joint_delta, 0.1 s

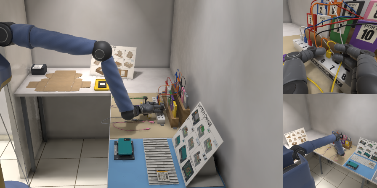R joints -9 87 -79 71 66 -38 -159, 356 -1147 66, 72 -68 -12, -68 -73 9, 20, tips 0 -22 158, 15 21 160, -15 20 160. Torso joints 848. Base. Camera -1538 -1182 1012, 91 8 -42, 10 -99 3

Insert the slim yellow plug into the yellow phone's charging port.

R497502498506508497496501t500500500i500500500m500501500 B500500500
